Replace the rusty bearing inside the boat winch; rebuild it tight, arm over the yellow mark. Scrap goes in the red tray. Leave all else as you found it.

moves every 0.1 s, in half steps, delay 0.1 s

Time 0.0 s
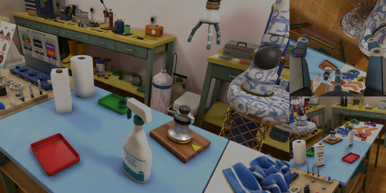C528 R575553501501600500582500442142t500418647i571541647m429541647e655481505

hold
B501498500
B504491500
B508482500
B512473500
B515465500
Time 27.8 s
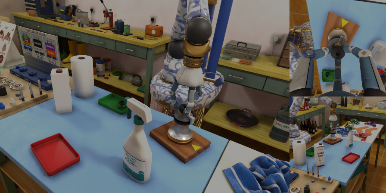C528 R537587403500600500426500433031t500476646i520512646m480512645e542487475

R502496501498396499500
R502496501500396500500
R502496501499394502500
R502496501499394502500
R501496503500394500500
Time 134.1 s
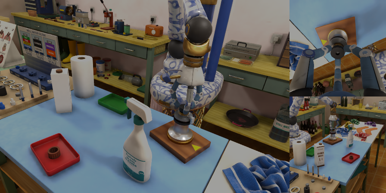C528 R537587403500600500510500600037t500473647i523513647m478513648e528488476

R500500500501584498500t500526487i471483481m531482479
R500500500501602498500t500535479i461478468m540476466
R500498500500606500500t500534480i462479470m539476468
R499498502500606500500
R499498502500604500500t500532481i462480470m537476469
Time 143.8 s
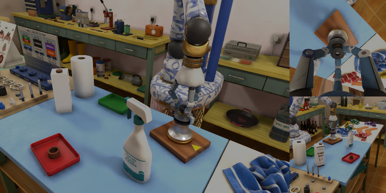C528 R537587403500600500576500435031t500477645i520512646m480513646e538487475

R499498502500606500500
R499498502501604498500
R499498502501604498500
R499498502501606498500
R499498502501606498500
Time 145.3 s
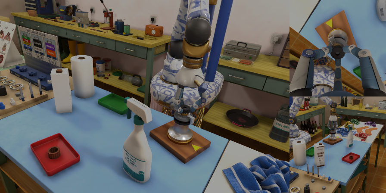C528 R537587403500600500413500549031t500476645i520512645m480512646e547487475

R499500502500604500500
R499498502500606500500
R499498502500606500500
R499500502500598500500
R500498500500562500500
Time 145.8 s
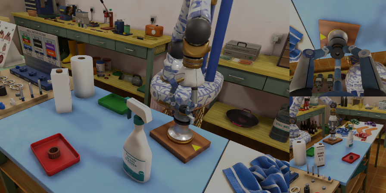C528 R537587403500600500491500600031t500476645i519512645m479512646e550487474

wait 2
R500498500500500500500
Rt500524488i470483480m530481480
Rt500509497i489494495m511493495
Rt500499500i500500501m500500501
R500500500500498500500t500499500i501501500m499500500
R500500500500490500500t500499500i501501500m499500500
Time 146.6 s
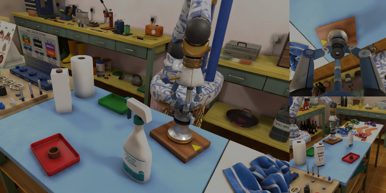C528 R537587403500600500509500600034t500474646i521513646m478513647e551487474

R500500500500454500500t500498499i501501499m499500499
R500500500500416500500t500497499i502501499m498501499
R499500502499398502500t500497499i503501499m498502499
R500500500499396502500t500498500
R500500500500394500500t500500501i503501501m498502501
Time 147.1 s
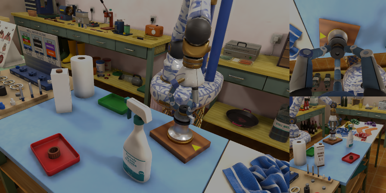C528 R537587403500600500450500586041t500471645i523515645m475514646e548487474

R500500500500394500500t500500501
R499498502498396499500t500499501i502501501
R499498502500394500500m499501500
R500500500500394500500i501500500
R500500500500396500500
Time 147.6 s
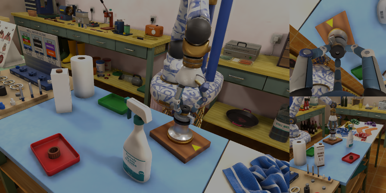C528 R537587403500600500400500506045t500470646i526516646m473515647e545487475

R500498500500394500500
R500498500500394500500t500499500i501500500
R500500500500394500500
R500500500498396499500
R500500500498396499500
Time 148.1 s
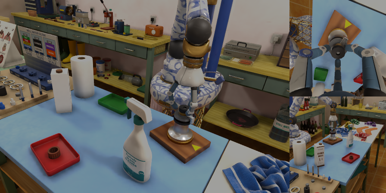C528 R537587403500600500432500426046t500469646i527516646m473516646e542487475

R500500500500394500500
R500500500499394502500
R500498500499394502500e496500500
R500498500500396500500
R500500500500394500500
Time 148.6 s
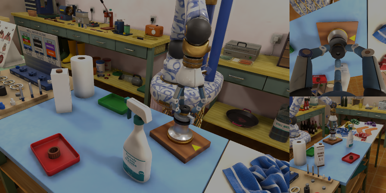C528 R537587403500600500524500403047t500469646i527516646m473516646e539487475

R500500500500394500500
R500500500499394502500
R500500500499394502500
R499500502500396500500
R500500500500396500500
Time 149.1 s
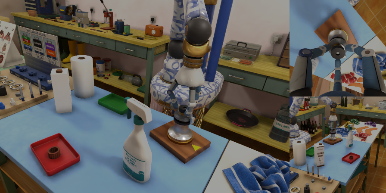C528 R537587403500600500597500475047t500469646i527516646m473516646e535487475

R500500500500394500500
R500498500500394500500
R500498500497394501500
R500500500497396501500
R500500500500396500500
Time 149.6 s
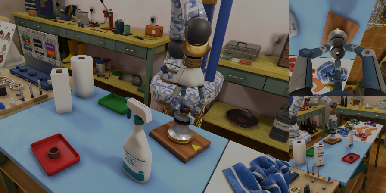C528 R537587403500600500574500567047t500469646i527516646m473516646e531488476

R500500500500394500500
R500498500500402500500
R501498503500438500500
hold
R500500500
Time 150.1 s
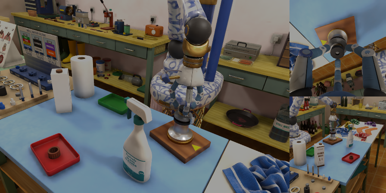C528 R537587403500600500507500600047t500469646i527516646m473516646e527489475

hold
Rt500502500i498499500m502499500
Rt500504500i496498500m504498500
Rt500504500
Rt500504500i496498500m504497500
R500500500500502500500t500504500i496498500m504497500
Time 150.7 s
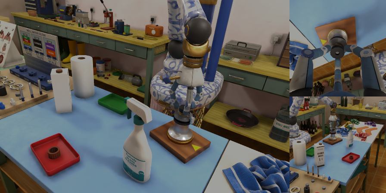C528 R537587403500600500507500600038t500473646i523514646m477514646e527489475

R500500500500504500500t500504500i496498500
R500500500500510500500t500499500i496498500m501499500
R500500500500546500500t500507498i492495497m508495497
R500500500500584500500t500520491i476486486m524486486
R500500500500602500500t500532483i464479473m537479473
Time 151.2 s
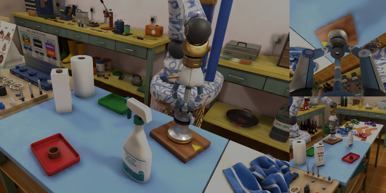C528 R537587403500600500540500592033t500475646i521512646m479512646e529488475

R500500500500606500500t500533480i462478469m538477468
R500500500500606500500m538477469
R500498500501604498500
R499498502501604498500
R499498502500606500500t500531482
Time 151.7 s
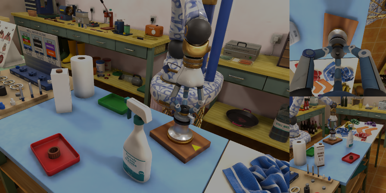C528 R537588403500600500598500518031t500477645i520512646m480513646e533488476

R499498502502606501500
R500498500503604499500
R500500500501604498500
R499498502500606500500
R499498502500606500500
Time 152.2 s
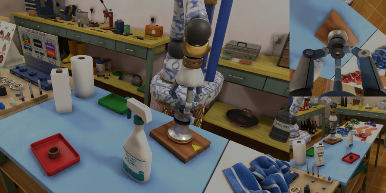C528 R537588403500600500576500435031t500477645i520512646m480513646e537487475

R499500502500606500500
R499498502501606498500
R500498500501604498500
R499500502501604498500
R499500502500606500500
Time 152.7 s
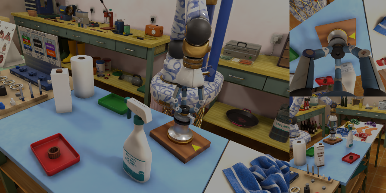C528 R537588403500600500479500402031t500477645i520512646m480513646e541487475

R499500502500606500500
R499500502501604498500i462479469m536476469
R499500502501604498500
R499500502501606498500
R499500502500606500500
